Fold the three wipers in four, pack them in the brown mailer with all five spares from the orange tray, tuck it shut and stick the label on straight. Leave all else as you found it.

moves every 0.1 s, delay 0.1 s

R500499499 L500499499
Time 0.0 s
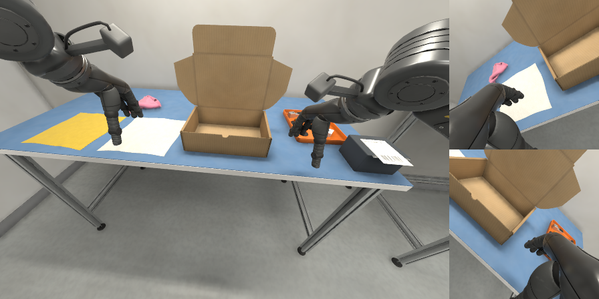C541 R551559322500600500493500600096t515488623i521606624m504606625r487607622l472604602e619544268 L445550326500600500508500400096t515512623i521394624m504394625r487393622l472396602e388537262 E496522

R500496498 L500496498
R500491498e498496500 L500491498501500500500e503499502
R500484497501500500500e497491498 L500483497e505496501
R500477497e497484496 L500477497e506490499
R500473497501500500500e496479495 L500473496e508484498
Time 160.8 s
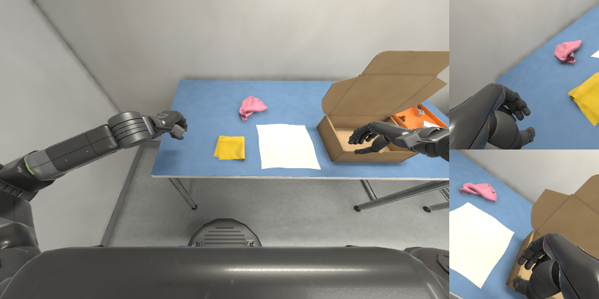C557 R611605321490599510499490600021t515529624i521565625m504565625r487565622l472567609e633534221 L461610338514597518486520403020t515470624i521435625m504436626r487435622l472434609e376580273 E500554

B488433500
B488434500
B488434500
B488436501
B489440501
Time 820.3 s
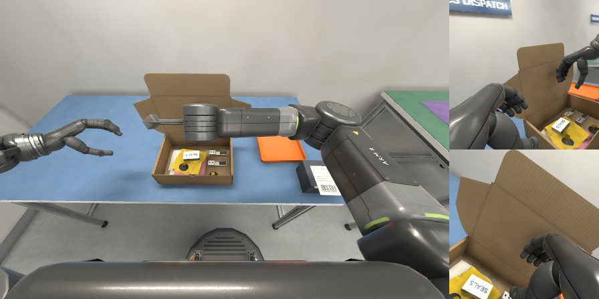C554 R477593338485597521493478597050t515514625i521579625m504579625r488579622l473582609e564566314 L415592321567573514471543415049t515486624i521421625m504421626r487420622l472418610e365549221 E500552

R515454501505502502500e509475502 L509500508492493491500
R513456501505502501500e507465501 L510500509492493491500
R510458502504502501500e508456500 L510500510492492490500
R507457504504502500500e504453498 L514499512492492490500
R505458506503503500500e501460497 L519499513491491489500
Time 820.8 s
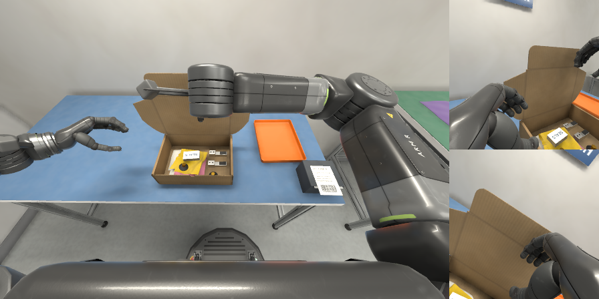C554 R483571339484594529496470595050t515514625i521579625m504579625r488579622l473582609e569551314 L419592326576563513488534407049t515486624i521421625m504421626r487420622l472418610e365550224 E500552

R503459509503503500500e499460495 L524497515490491489500e498502507
R503463512502503500500e500466494 L528497516489490488500
R503471514502502500500e499477495 L531496517490491488500
R502481514e498488497 L531495516491491489500
R502491511501501500500 L524497511493493492500
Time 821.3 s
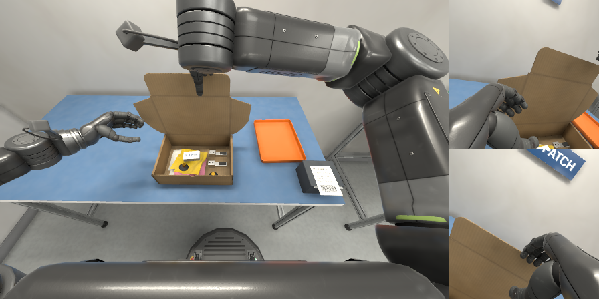C554 R484554344485593533500466594050t515514625i521579625m504579625r488579622l473582609e570533312 L432591334586549516508518402049t515486624i521421625m504421626r487420622l472418610e364552232 E500552

R501495508 L516497506496496495500
R501500505 L510498503497497497500
R501500505 L510498503498497497500
R502500504 L511497503498497497500
R502500505 L511498503498498497500
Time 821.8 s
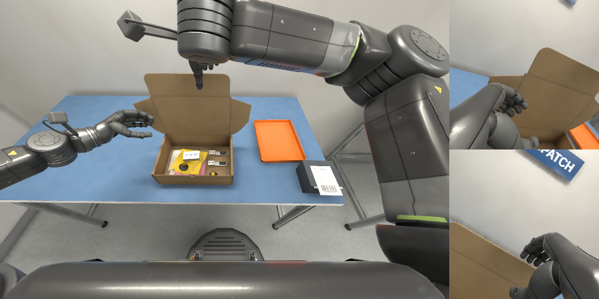C554 R484553348486593534501466594050t515514625i521579625m504579625r488579622l473582609e569533312 L439590337588543519517510402049t515486624i521421625m504421626r487420622l472418610e364554237 E500552

R501500505 L511497503497498497500
R501500505e499501500 L511498502497498497500
R501500507 L517496506496496496500
R502505511 L524499509495495495500
R501507509 L524496513496496496500
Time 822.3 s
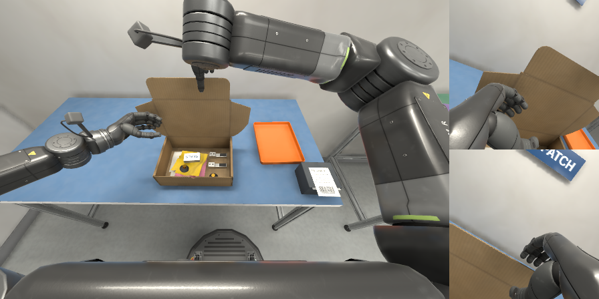C554 R484556353486593534501466594050t515514625i521579625m504579625r488579622l473582609e570536313 L445592340590538521521504402049t515486624i521421625m504421626r487420622l472418610e365556243 E500552

R502513505 L519498513
R501519500 L512500512
R501523498 L508498512500500500500
R500519498 L505498508
hold
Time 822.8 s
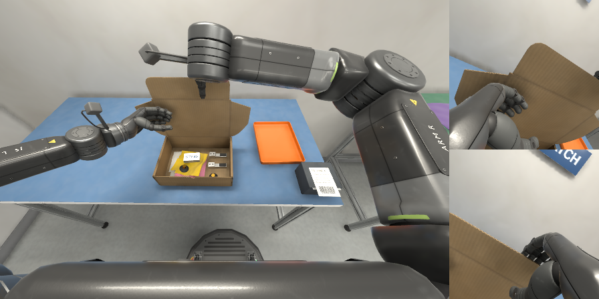C554 R484565354486593534501466594050t515514625i521579625m504579625r488579622l473582609e570541313 L452592346591536522524500403049t515486624i521421625m504421626r487420622l472418610e367554253 E500552

R501500499
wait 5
R502498499
Lm500499499
hold
Lm500499500
hold
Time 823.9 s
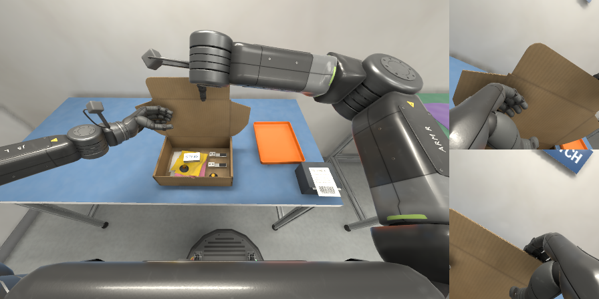C554 R484566354486593534501466594050t515514625i521579625m504579625r488579622l473582609e570542314 L452591347590536523524500403050t515486624i521421625m504421625r487420622l472418610e367554255 E500552

R501499498
R501499495 L501499499
R501498493500500501500l499499501 L501500498
R501498492 L501501498
R501498493 L501502499
R501499493 L501501500
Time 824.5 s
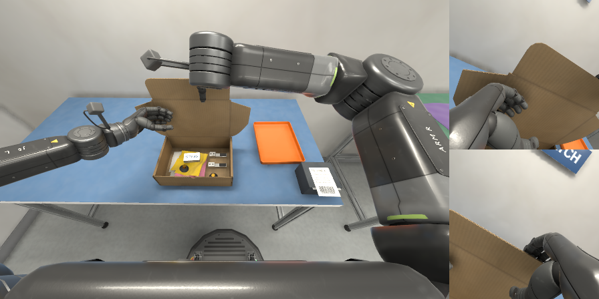C554 R484565352485593534501466594050t515514625i521580625m504579625r488579622l472582610e571542314 L452592346590536523524500403049t515486624i521421625m504421625r487420622l472418610e367554254 E500552

R501499493i500499500 L501501500m499498500
R501499492 L501501500
R501500492l501499499 L501501500
R501500492l501500499 L501501500
R501501493i500498500 L501501499
